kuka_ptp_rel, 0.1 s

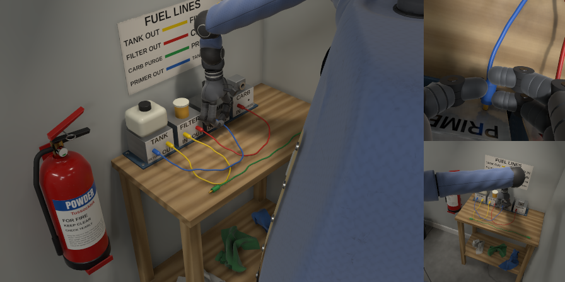R joints 86 76 -116 78 -64 6 17, 594 -816 48, -5 2 -100, 25 97 0, 1, tips 0 -19 160, 15 2 161, -15 8 162. Torso joints 885. Base. Camera 64 424 919, 34 -75 -57, -92 -39 -4

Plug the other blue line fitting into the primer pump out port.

PTP_REL {A1 0.02, A2 -0.09, A3 0.03, A4 -0.15, A5 -0.06, A6 0.06, A7 -0.05}
GRIP(0.0)
